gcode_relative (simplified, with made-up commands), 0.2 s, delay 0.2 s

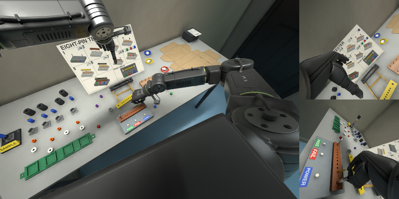R 423 -91 873, 3 7 -100, 37 92 7, 0, tips 9 36 89, 16 44 93, 5 37 62, -9 33 56, -18 33 50. L 568 -46 1119, 0 0 -100, -100 0 0, 81, tips 13 10 103, 18 -89 104, 3 -90 105, -11 -90 102, -24 -88 86. Base. Camera 117 -28 1434, 47 -21 -86, -40 -92 0

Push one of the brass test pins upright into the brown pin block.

T1 G91 G1 X-0.4 Y0.0 Z0.2
T1 M100 (thumb) 0.1 0.5 -0.2
T1 M100 (index) -0.2 0.0 0.1
T1 M100 (middle) 0.0 0.0 -1.3
T1 M100 (little) 0.5 -0.2 -0.9
T2 G91 G1 X-0.5 Y0.1 Z0.3
